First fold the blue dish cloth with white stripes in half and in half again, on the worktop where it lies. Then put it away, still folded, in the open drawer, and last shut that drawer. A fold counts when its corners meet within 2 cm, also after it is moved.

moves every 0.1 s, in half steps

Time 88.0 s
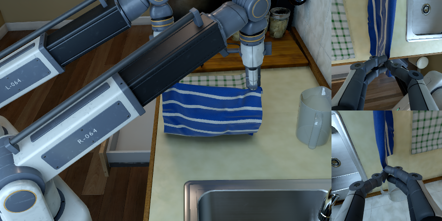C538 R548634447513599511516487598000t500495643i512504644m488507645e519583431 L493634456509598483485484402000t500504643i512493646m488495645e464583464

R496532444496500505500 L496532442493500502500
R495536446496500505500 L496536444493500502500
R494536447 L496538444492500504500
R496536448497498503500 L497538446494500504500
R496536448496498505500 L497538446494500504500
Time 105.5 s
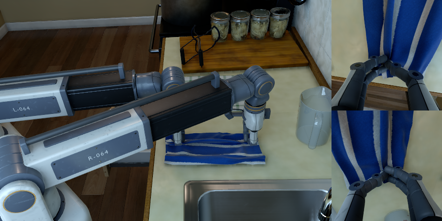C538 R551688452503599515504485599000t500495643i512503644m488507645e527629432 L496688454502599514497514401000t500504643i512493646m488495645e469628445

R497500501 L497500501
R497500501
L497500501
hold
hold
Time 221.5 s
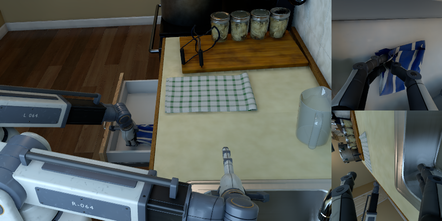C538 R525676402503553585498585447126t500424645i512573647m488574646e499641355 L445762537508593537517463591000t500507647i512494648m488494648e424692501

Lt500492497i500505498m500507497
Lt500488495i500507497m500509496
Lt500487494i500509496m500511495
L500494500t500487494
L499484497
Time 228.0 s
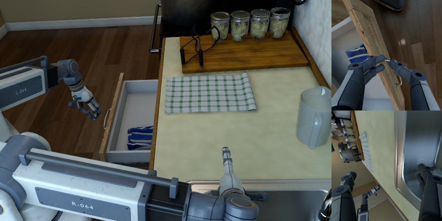C538 R525675402503553585498585447126t500424645i512573647m488574646e499641355 L404728542522598498412521542008t500513646i512488647m488488646e381660521

L470548501492462493500
L483566501492462493500
L494574500492464493500
L508568501492468491500
L521550501494474492500
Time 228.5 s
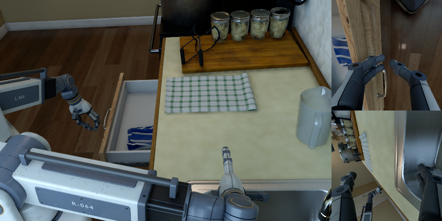C538 R525675402503553585498585447126t500424645i512573647m488574646e499641355 L401745543530595499405530508008t500513646i512488647m488488646e376674522

L532530498497486491500
L537512498498496487500
L539502498500500487500
L540498499500500487500
L543498498499500489500
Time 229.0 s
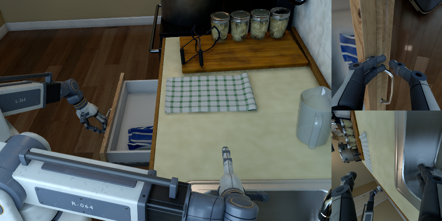C538 R525675402503553585498585447126t500424645i512573647m488574646e499641355 L410748542539592499408539504005t500513646i512491646m488491646e378679522

L549498498500500487500i500497501m500497501
L558498498501500485500i500496501
L566498497500500481500i500495502m500495502
L575498498499500478500i500494502m500494502
L579496497499500478500i500493502m500493502
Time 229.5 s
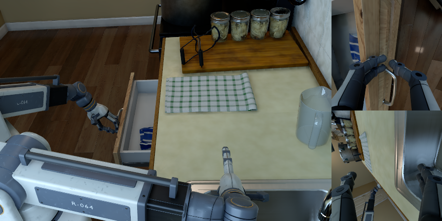C538 R525675402503553585498585447126t500424645i512573647m488574646e499641355 L426749542552585498415552503005t500513646i512491646m488491646e384683522

L579496497500502481500i500493502m500493502
L579496497501500479500i500492502m500493502
L579498497501500479500
L579498497499500478500m500494502
L577498498498502480500
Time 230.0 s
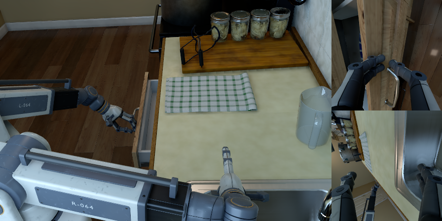C538 R525675402503553585498585447126t500424645i512573647m488574646e499641355 L445749541566575498425566503008t500513646i512488647m488488647e394688523

L577496498500500481500i500494501m500494501
L573496497
L568496498m500495501
L566496497
L566496497
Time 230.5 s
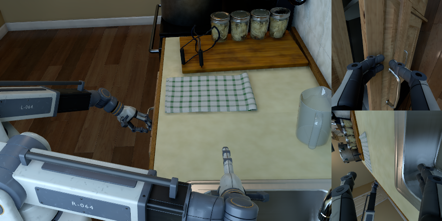C538 R525675402503553585498585447126t500424645i512573647m488574646e499641355 L462748540571571498429571503009t500513646i512487647m488487647e405692524

L566496497m500497501
L564496498i500496502
L562496498
L556496498m500498500
L536496499i500497501m500499500
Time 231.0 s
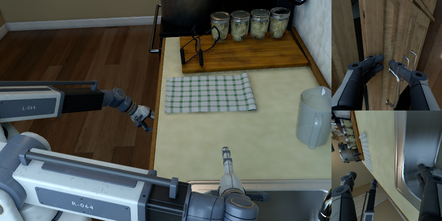C538 R525675402503553585498585447126t500424645i512573647m488574646e499641355 L477748539571571498429571503010t500513646i512486648m488486647e418693524

Li500498501
Li500499500m500501500
L500496500m500502500
Li500500499
hold
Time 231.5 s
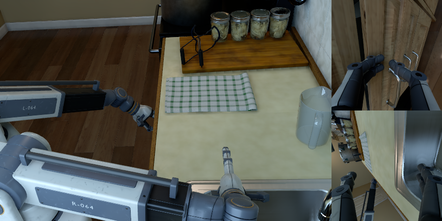C538 R525676402503553585498585447126t500424645i512573647m488574646e499641355 L478748540571571498429571503009t500513646i512487647m488487647e420692524

Li500500499
L504498499
L509498499
L511498499i500499501
L515500499
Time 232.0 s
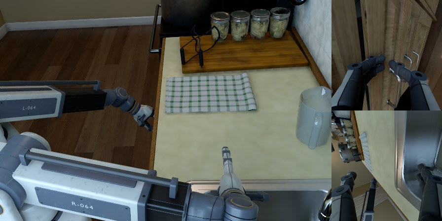C538 R525675402503553585498585447126t500424645i512573647m488574646e499641355 L479748540571571498429571503008t500513646i512489646m488489647e421692524

L515500499i500498502m500499500
L515500499
L515498499
L517498499m500499500
L517498499i500497501
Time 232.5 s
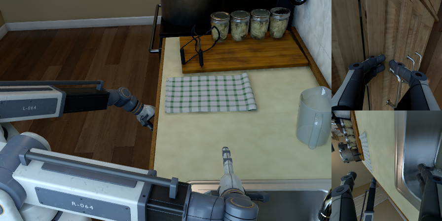C538 R525675402503553585498585447126t500424645i512573647m488574646e499641355 L482748539571571498430571503007t500513646i512489647m488489646e423692524

L515500499m500498500
L513498498500500500500
L511498499i500500499
L511496499i500501499
L511498499m500501500
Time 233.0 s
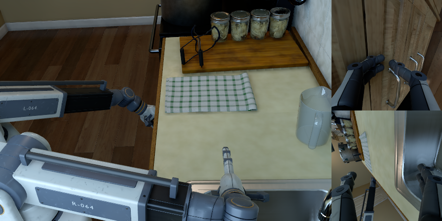C538 R525676402503553585498585447126t500424645i512573647m488574646e499641355 L486748539571571498429571503009t500513646i512488647m488488646e427693524

L511498499
L513498498
L517498499m500499501
L498500499m500497501
Li500494502m500495502
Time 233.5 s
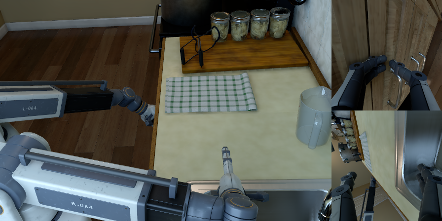C538 R525676402503553585498585447126t500424645i512573647m488574646e499641355 L486748539571570498430571503006t500513646i512490646m488490646e427693524

R500498500 Lm500494502
L500498500m500498501
hold
Lm500498500
L494494500i500497501m500498500
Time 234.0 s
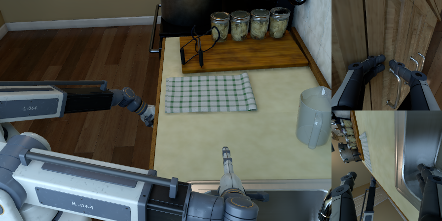C538 R525675402503553585498585447126t500424645i512573647m488574646e499641355 L486748539571570498430571503007t500513646i512489646m488489646e427693524

L477488501
L453478501t500507500i500491501m500492500
L432468502t500515500i500485500m500485500
L421460503501500504500t500523500i500478500m500478500
L417454502500502513500t500526500i500475500m500474500
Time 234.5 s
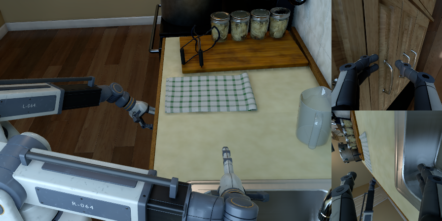C538 R525675402503553585498585447126t500424645i512573647m488574646e499641355 L472742540569572498428570503043t500531646i512471647m488471647e416687524

L420450500501502517500t500527500i500473500m500472500
L422450501500500519500t500527499i500472499m500472499
L432454502501500517500t500528499i500472499m500475500
L446462503499500515500t500521500i500480500m500476499
L466476501499500510500i500486499
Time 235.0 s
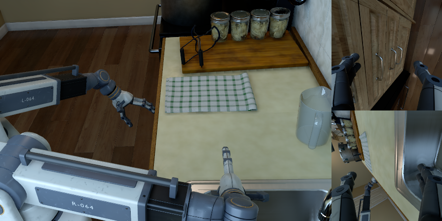C538 R525675402503553585498585447126t500424645i512573647m488574646e499641355 L455731540559581498419559504122t500570646i512431647m488430647e406673523

L483488501t500506500i500493499
Lt500504499m500498500
Li500498500
hold
hold
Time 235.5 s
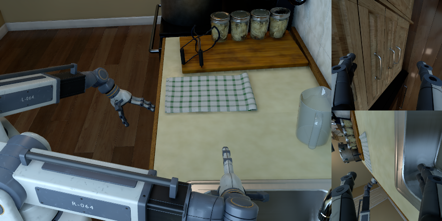C538 R525675402503553585498585447126t500424645i512573647m488574646e499641356 L454730541558582498418558503126t500575645i512426646m488426646e405671523

hold
hold
hold
hold
hold
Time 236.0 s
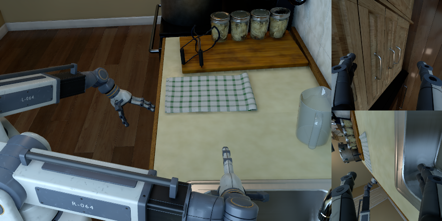C538 R525675402503553585498585447126t500424645i512573647m488574646e499641356 L454730541558582498418558503126t500576645i512426647m488426646e405671523

hold
hold
hold
hold
hold
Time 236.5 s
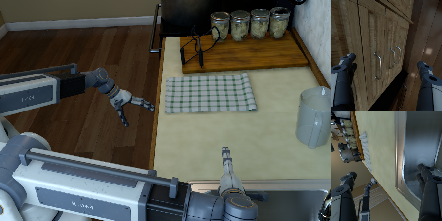C538 R525675402503553585498585447126t500424645i512573647m488574646e499641355 L454730541558582498418558503126t500576645i512426647m488426646e405671523

done
